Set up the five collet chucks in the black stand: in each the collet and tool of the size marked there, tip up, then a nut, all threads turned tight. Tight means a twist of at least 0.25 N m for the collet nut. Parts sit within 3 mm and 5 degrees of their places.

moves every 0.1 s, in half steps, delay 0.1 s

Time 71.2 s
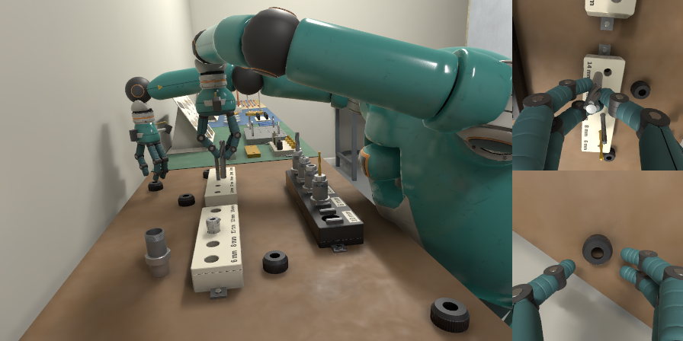C516 R421566496499600500575500434051t500466645i512534647m488533647e496505502 L483544451501600499401501490000t500509645i512487647m488500643e509491382

L598476481499500496500
L603474480499500496500e510464463
L603474480497500495500e514462469
L603474480
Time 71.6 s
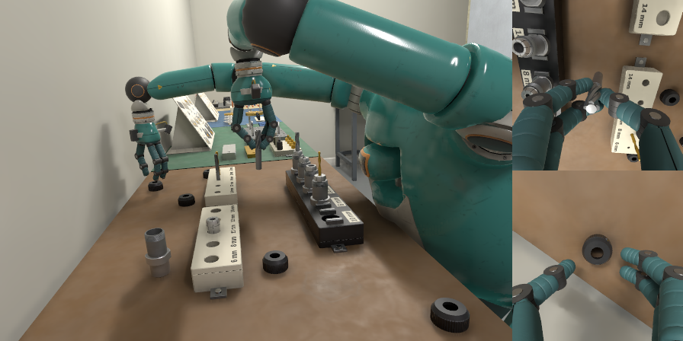C516 R421566495499600500575500434051t500466645i512534647m488533647e496505502 L505539447503600499401503490000t500509645i512487647m488500643e511483374

L601476480499500496500
L596478480499500496500
L576492486498500493500
L549506492
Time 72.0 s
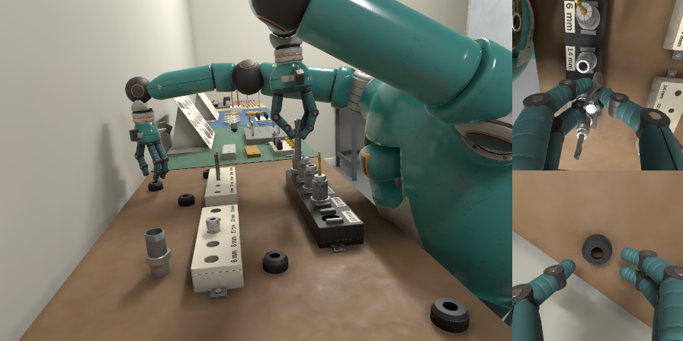C516 R422566495499600500575501434051t500466645i512534647m488533647e496505502 L525535443506600498401505490000t500509645i512487647m488500643e514477370

L522508497
hold
L500500500
hold
hold
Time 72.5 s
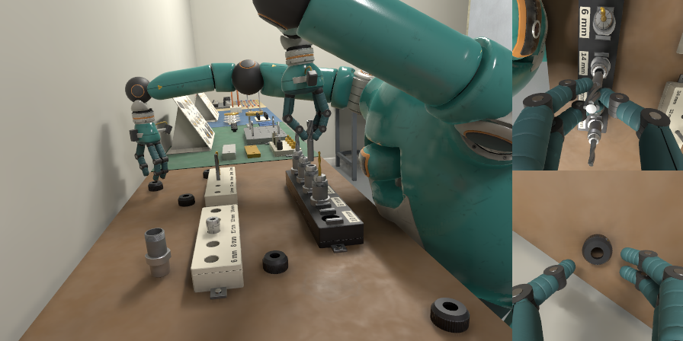C516 R421566495499600500575501434051t500466645i512534647m488533647e496505502 L528536443507600498401507490000t500509645i512487647m488500643e514477370

R501504503 L500502500
R501510503 L501502498
R501512503 L501502498
R501510503 L499502497
R501510504 L499502497
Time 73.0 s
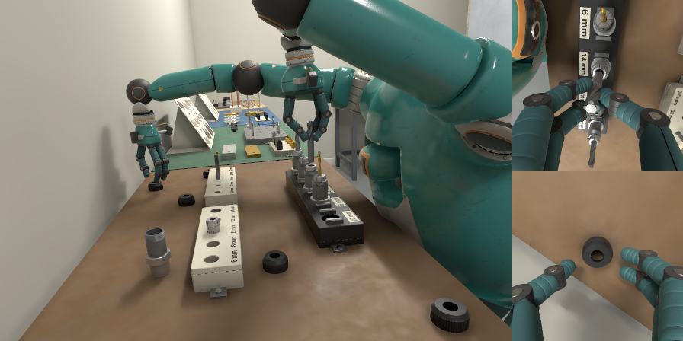C516 R422568496500600500575500434051t500466645i512534647m488533647e496506503 L528537442507600498401507490000t500509645i512487647m488500643e514478370

R501510504t500502500i500498500m500498500 L501502498
R501512503t500505499i500495499m500495499 L500504500
R502512501t500502500i500498500m500498500 L500504500t500488495i500518492
R502512501t500499500
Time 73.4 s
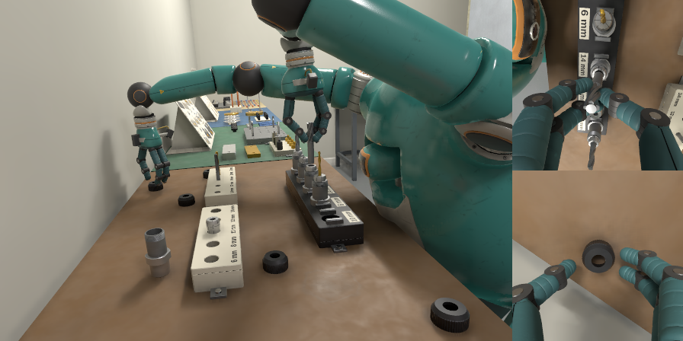C516 R422571497499600500575501434045t500469645i512531646m488530647e496507504 L528537442507600498401507490000t500509645i512487647m488500643e513478370

R500510500m500501500 L500502500
R500512500t500499500m500501500 L500504500
R500512500 L500506500
R500510500t500503500i500496500m500496500 L500508500
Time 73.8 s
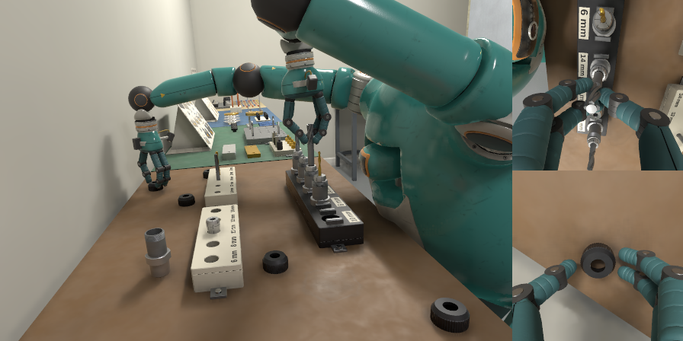C516 R422573497500600500575501434047t500467645i512531647m488531647e496508505 L528538442507600498401507490000t500509645i512487647m488500643e513478370

R500506500t500505500i500495500m500495500 L500508500
R500504500i500495500m500495500 L500508500
R500502500t500504500i500495500m500495500 L500506500
R500502500t500504500i500495500m500495500 L500506500
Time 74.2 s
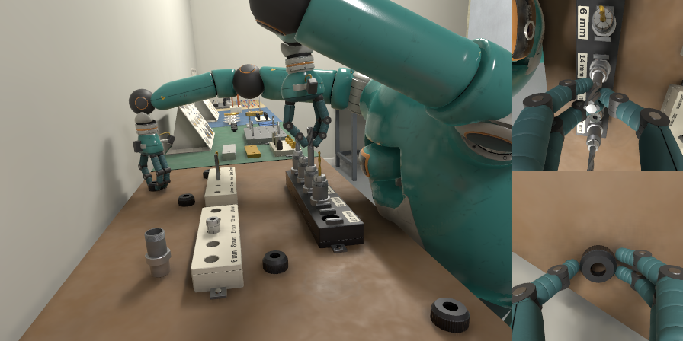C516 R422574497499600500575501434039t500471645i512527647m488527647e496508505 L528540442507600498401507490000t500509645i512487647m488500643e513479370

Rt500499500i500499500m500499500 L500508500
R500502500t500505499i500496499m500496499 L500510500
Rt500511497i500492497m500492497 L500512500
Rt500516495i500488496m500488496 L500512500
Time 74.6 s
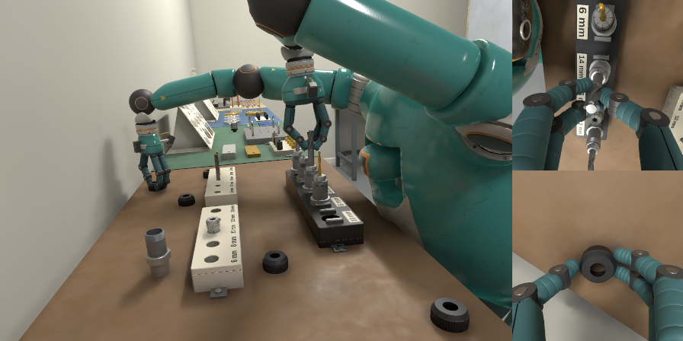C516 R422575497499600500575501434037t500472645i512525647m488525647e496509505 L528542442507600498401507490000t500509645i512487647m488500643e512480370

Rm500489497 L500510500
Rt500515495m500489497 L500510500
Ri500489497 L500510500
L500510500
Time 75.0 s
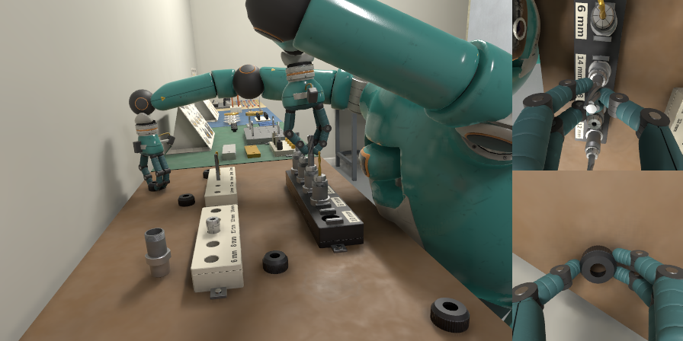C516 R422575497499600500575501434034t500474645i512524646m488524646e496509505 L528545442507600498401507490000t500509645i512487647m488500643e512481370

L500510500
L500510500
hold
L500502500
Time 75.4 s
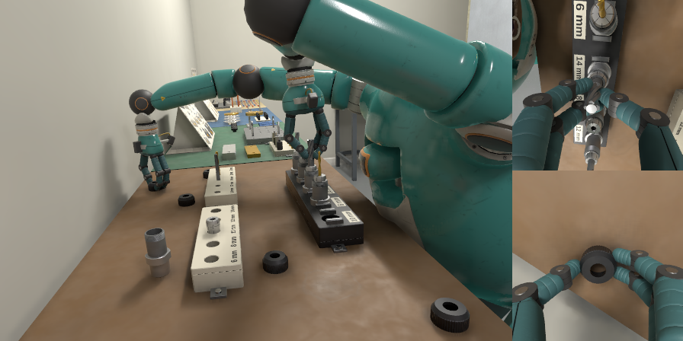C516 R422575497499600500575501434034t500474645i512524646m488524646e496509505 L528547442507600498401507490000t500509645i512487647m488500643e511482370

hold
hold
R503480499500498500500 Lt500494497i500511496m500502499
R508458494500490500500 L500498500t500499500i500501500m500501500
R528442484500462500500 L502500501t500501500i500499500m500499500
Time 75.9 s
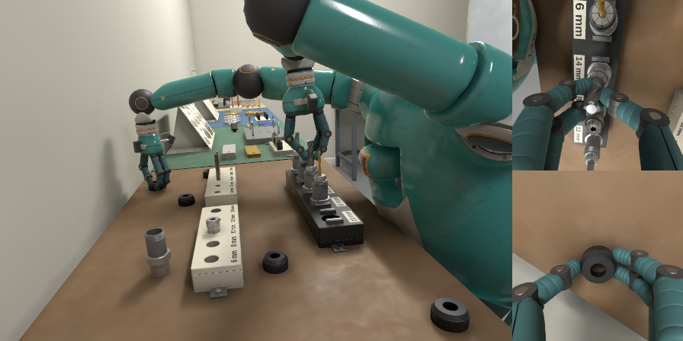C516 R422572497500600500576500435034t500474645i512524646m488524646e497506506 L528547442507600498401507490000t500510645i512487648m488500643e511482370

R550438474500434500500 Lt500502500i500498500m500497500
R563442467500416500500 L500500500t500504499i500497499m500495500
R568450463501408498500 L500494500t500499500i500501500m500499500
R571456462501406496500 L500480500t500506500i500494500m500490502
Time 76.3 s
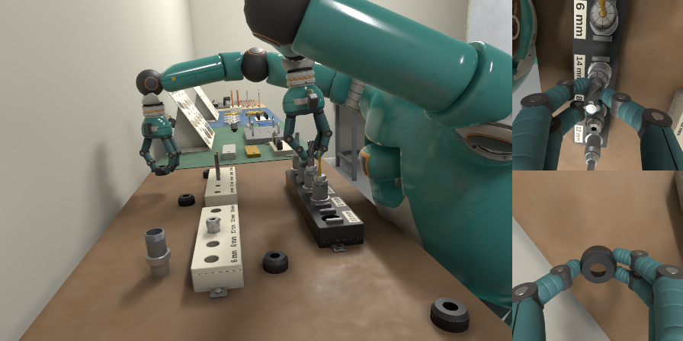C516 R434559491499600500598501482034t500474645i512524646m488524646e505494518 L528547442507600498401507490006t500513645i512484647m488497643e511482370

R572458460501406498500e533466534 L498464499t500514500i500487499m500480502
R571458462499406497500e531470529 L492442493501502503500t500516500m500478503
R571458462499404497500e526478525 L480426483501504503500i500492499m500483502
R571462462501404498500e522484522 L457450463500508500500
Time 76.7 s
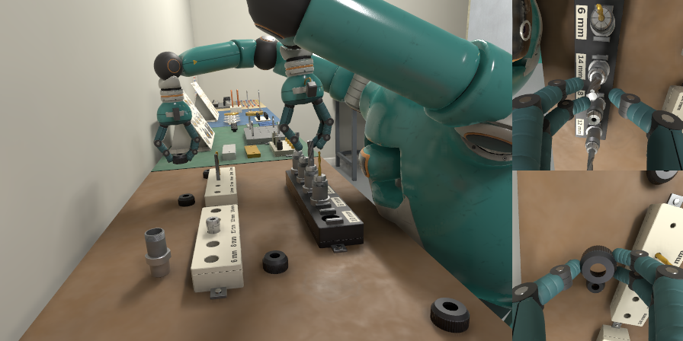C516 R448551483499600500590501544034t500474645i512524646m488524646e511489523 L527539442506600498401506490029t500524645i512474647m488481645e513479369

R571468462501406498500e521488519 L436490444500512500500t500502500
R570472459501406498500e518490516 L424512434501512503500
R569474461501406496500e515490511 L423520433501512503500m500499500
R571478462499406496500e512492508 L424522436499514502500
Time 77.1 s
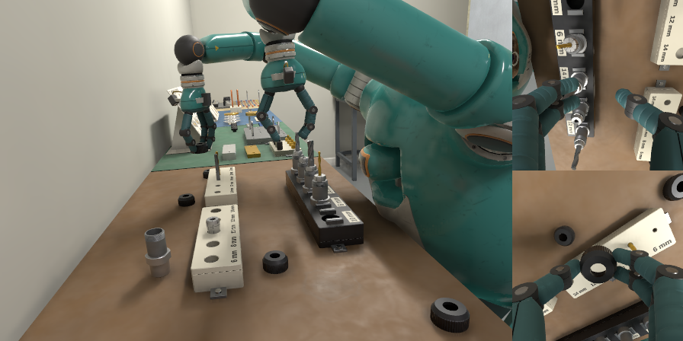C516 R465543474499600501529500596034t500474645i512524646m488524646e516485529 L512534429505600499400505499040t500529646i512471647m488472647e512482353

R571482462499406497500e510494507 L426524437499514502500
R571484462500404500500e507494504 L424522436501512503500
R571486462501406498500e504494501 L426522437501512503500
R571486462501406496500e501494498 L424522436499514502500
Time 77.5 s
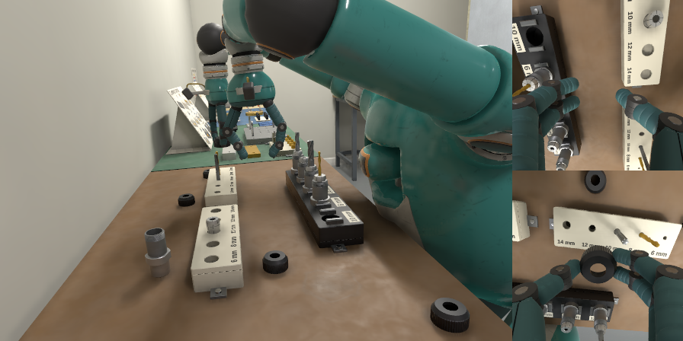C516 R481539465499600500457499590034t500474645i512524646m488524646e518484530 L496539414504600499400504509041t500529646i512471647m488472647e512489342

R568486463501406498500e500492494 L426522437499514502500
R568486463499406497500e497494491 L426522437501512503500
R569484461499406497500e493494487 L426522437501512503500
R571484462501406498500e491492482 L426522437501514503500
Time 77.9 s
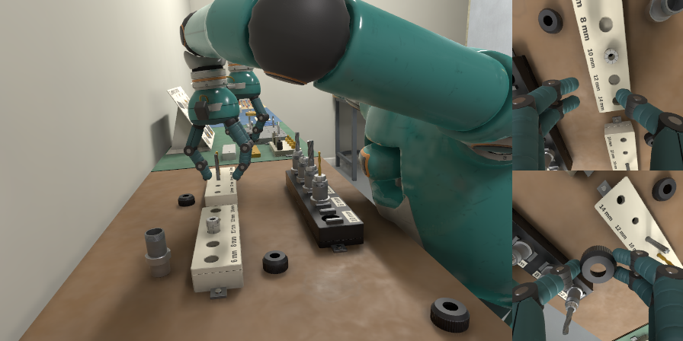C516 R495537458499600500412499547034t500474645i512524646m488524646e518482529 L481544402503600499402503518041t500529646i512471647m488472647e513494336

R571486462501406498500e488490477 L424524436501514503500
R571486462501406498500e487488475 L426524437499512502500
R571486462499404497500e484490470 L429526440499512502500
R571486462499404497500e482492465 L447528454501510503500
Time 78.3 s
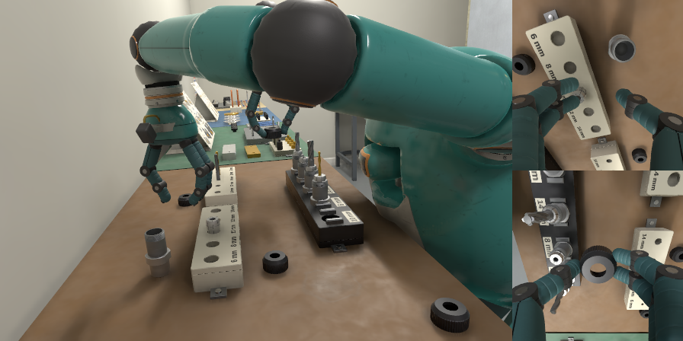C516 R511533450499600501403499477034t500474645i512524646m488524646e516480524 L464548387502600500404502528041t500529646i512471647m488472647e513499332

R568488463501408498500e480490458 L467526473501506504500
R558498470500424500500 L483516486
R543510478498444499500
R523510488499470497500 L500500500500500500500
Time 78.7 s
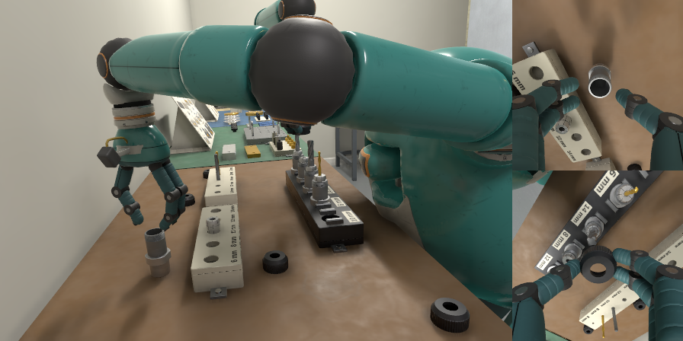C516 R525531442499600500438500421034t500474645i512524646m488524646e512478515 L456554380500600500405500533041t500529646i512471647m488472647e512502332

R505502497501490498500
L500500500
R500500500
hold
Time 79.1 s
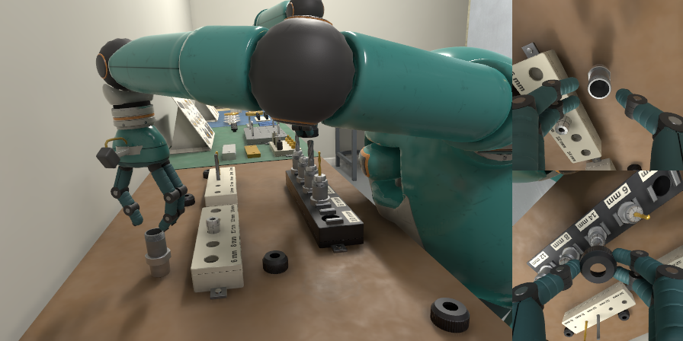C516 R528533441500600500450500413034t500474645i512524646m488524646e510479513 L456554380500600500405500533041t500529646i512471647m488472647e512503331

R501504498503502499500
R503506497503502497500
R503508499503500497500
R500510500
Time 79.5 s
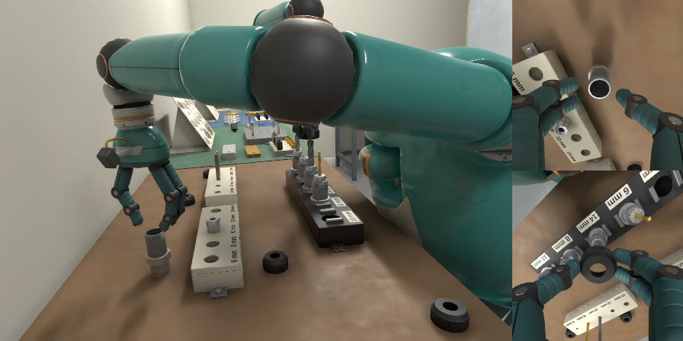C516 R529534440502600502449502414034t500474645i512524646m488524646e509479512 L456554380500600500405500533041t500529646i512471647m488472647e512503331

R500510500
R500508500
R500508500
R500510500
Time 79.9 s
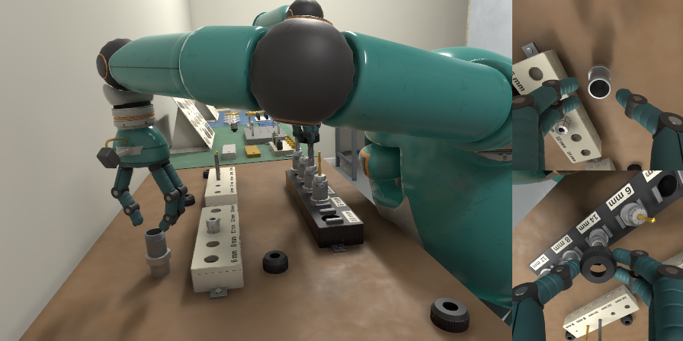C516 R529536440502600502450503414034t500474645i512524646m488524646e508480511 L456554380500600500405500533041t500529646i512471647m488472647e512503331

R500510500
R500510500e502498501
R500510500
R500508500
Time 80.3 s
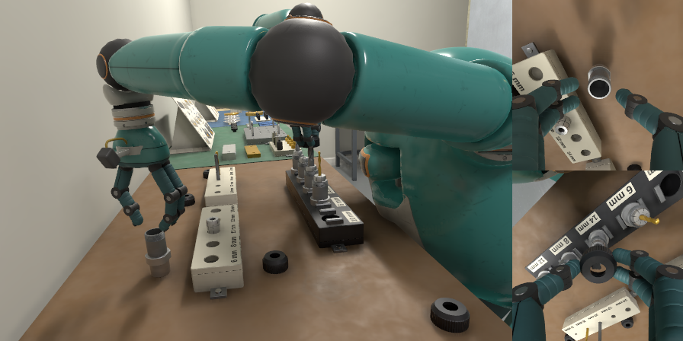C516 R529539440502600502450503414034t500474645i512524646m488524646e508481511 L456554380500600500405500533041t500529646i512471647m488472647e512503331

R502508501
R500508500
R500506500
hold
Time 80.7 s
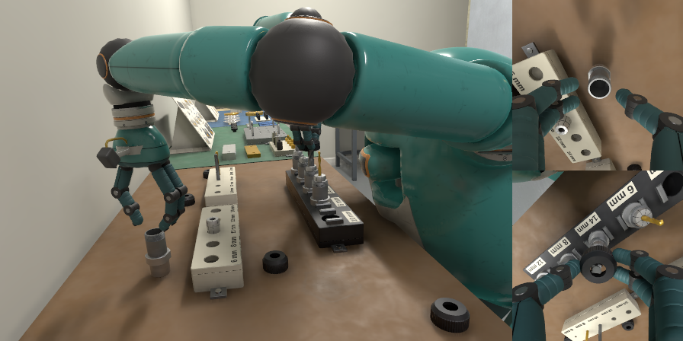C516 R529540440502600502450503414034t500474645i512524646m488524646e508481511 L456554380500600500405500533041t500529646i512471647m488472647e512503331

hold
R500510500
R500524500
R500538500
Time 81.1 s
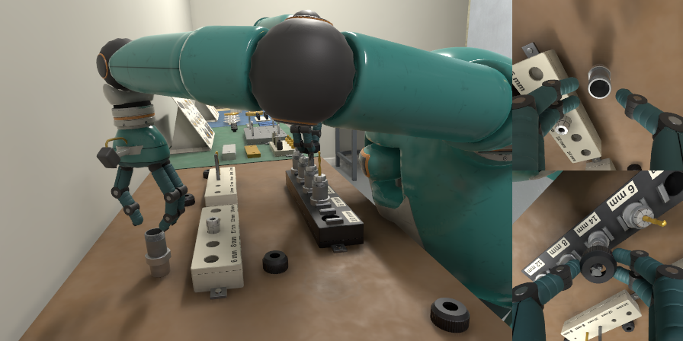C516 R529542440502600502450503414034t500474645i512524646m488524646e507482511 L456554380500600500405500533041t500529646i512471647m488472647e512503331

R500542500
R500536500
R500526500e495508496
R500518500e498502499
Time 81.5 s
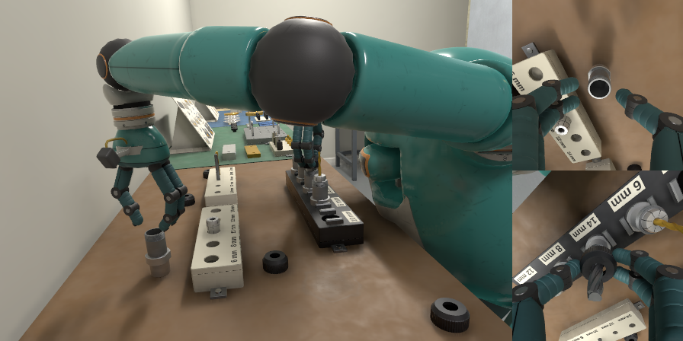C516 R529551440502600502450503414034t500474645i512524646m488524646e504487510 L456554380500600500405500532041t500529646i512471647m488472647e512503331

R500512500499506502500
R500506500499542502500
R498504499500582500500e510482507
R498504499501600498500
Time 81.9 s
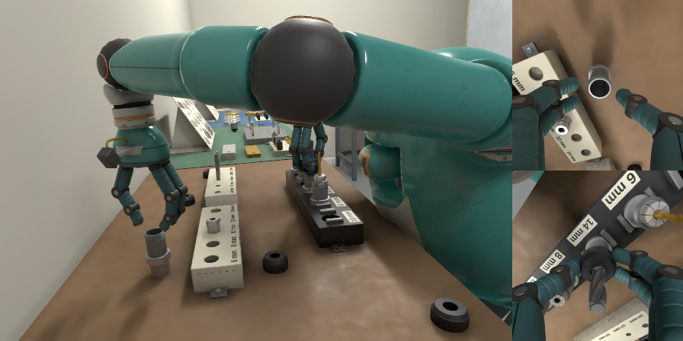C516 R529552441501600502432502427034t500473645i512523646m488524646e505486510 L456554380500600500405500533041t500529646i512471647m488472647e512503331

R498504499500604500500
R498504499500604500500e515478507
R500504500500602500500
R500504500500604500500e515476505
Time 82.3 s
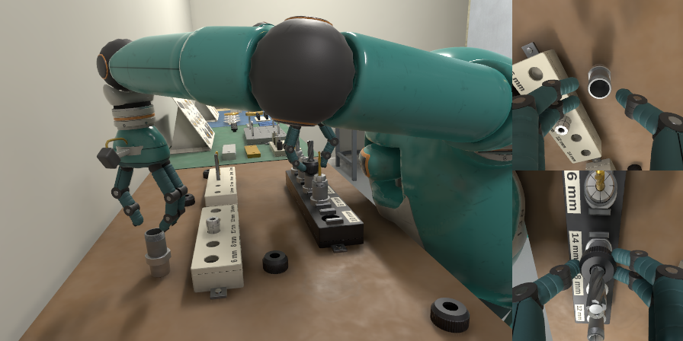C516 R529552440502600500400502504034t500473645i512523646m488524646e509480511 L456554380500600500405500533041t500529646i512471647m488472647e512503331

R499504502498604499500
R499504502500602500500e516476503
R500504500501602498500
R500504500500604500500e515476499
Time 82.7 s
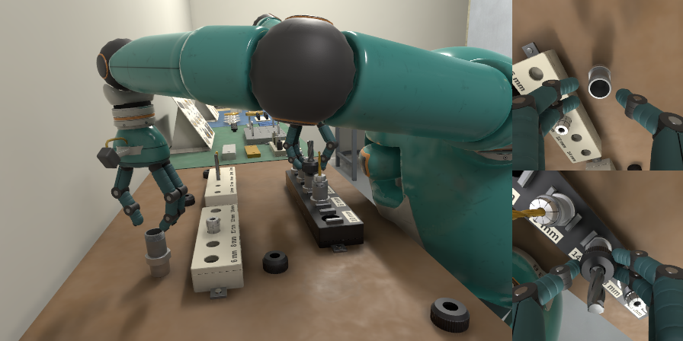C516 R528552440501600498431502573034t500474645i512523646m488524646e512475512 L456554380500600500405500533041t500529646i512471647m488472647e512502331

R499504502500604500500
R500504500500602500500e516474495
R500504500498602499500e512484495
R500504500498604499500
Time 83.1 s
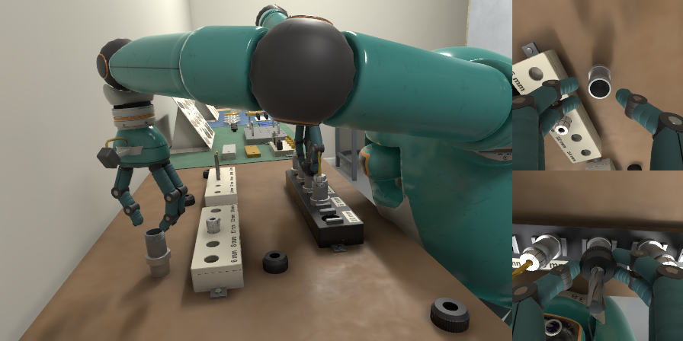C516 R528552440499600497502503600034t500474645i512523646m488524646e516470511 L456554380500600500405500533041t500529646i512471647m488472647e512502331

R500504500498604499500e499500496
R500504500500602500500
R500504500500604500500e492506493
R501504498500604500500
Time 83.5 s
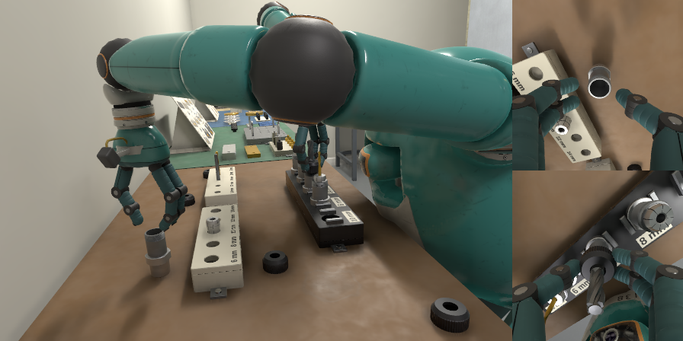C516 R528552441497600499572503570034t500474645i512523646m488524646e515470510 L456554380500600500405500532041t500529646i512471647m488472647e512502331

R501504498498602499500e494504494
R501504498498602499500
R501504498500602500500e496500492
R501504498500604500500
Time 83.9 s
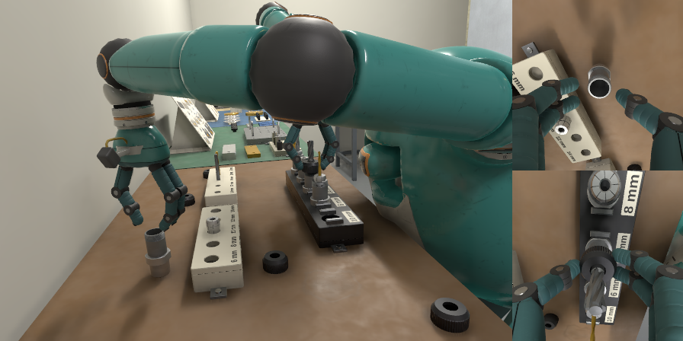C516 R529553441497600500600503500034t500473645i512523646m488524646e515469509 L456554380500600500405500533041t500529646i512471647m488472647e512502331

R499504497500604500500e501496492
R499504497500602500500e494502492
R499504497499596502500t500512497i500493499m500492499
R499504497499564502500t500504499i500498500m500497500
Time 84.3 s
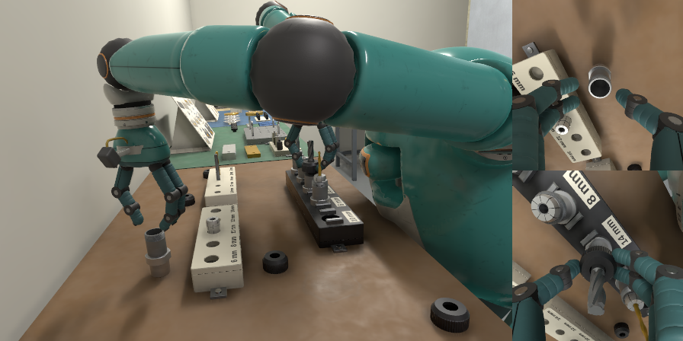C516 R529553441498600502579503438034t500473645i512523646m488524646e515469508 L456554380500600500405500532041t500529646i512471647m488472647e512503331

R498504499500528500500t500499500i500501500m500501500
R498504499t500498500i500502500m500502500
Rt500497500i500503500m500503500
Rt500497500i500502500m500503500
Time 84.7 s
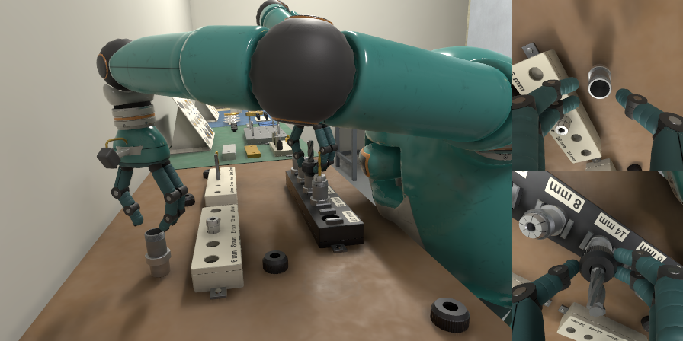C516 R528553441498600502564503423039t500471645i512527646m488526646e516468507 L456554380500600500405500533041t500529646i512471647m488472647e512502331

Rt500498500i500502500
R500500500500494500500t500500499
R500500500500454500500t500500501i500503500m500502500
R502500501500412500500t500499501m500502500
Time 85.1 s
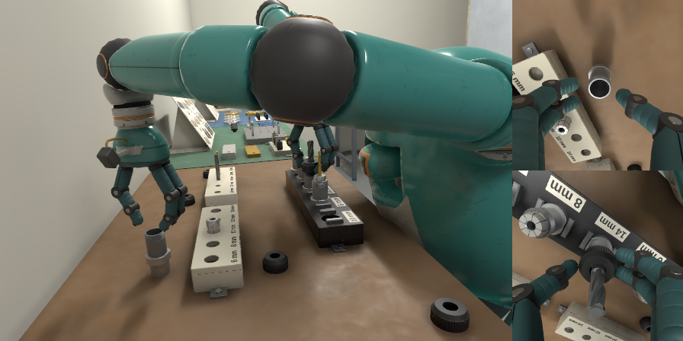C516 R528553440498600502575503433043t500469645i512529646m488529646e515469508 L456554380500600500405500533041t500529646i512471647m488472647e512502331

R502500501500394500500m500502500
R500498500500394500500e487524508
R500498500500392500500
R500500500500392500500
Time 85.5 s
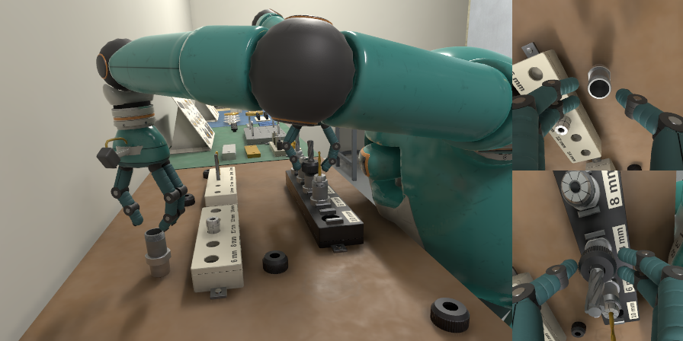C516 R529553441497600500600503499045t500468646i512530646m488530646e512474509 L456554380500600500405500533041t500529646i512471647m488472647e512502331

R500500500500392500500e487526508
R500500500500390500500
R502500501500390500500e487528507
R502500501500392500500
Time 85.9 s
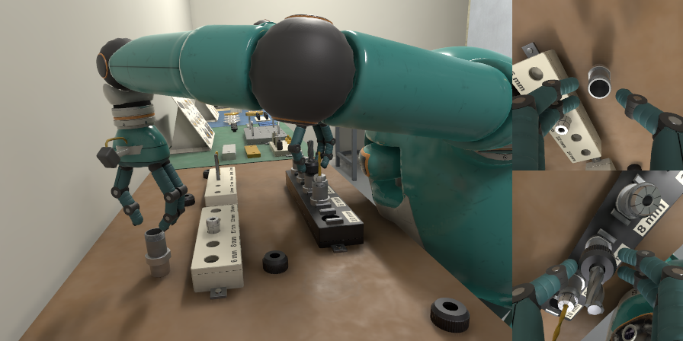C516 R529553441498600498560503580045t500468646i512530646m488530646e508481512 L456554380500600500405500533041t500529646i512471647m488472647e512502331

R500500500501392498500e488524505
R498500499501390498500
R500500500500390500500
R500502500500390500500e488524498
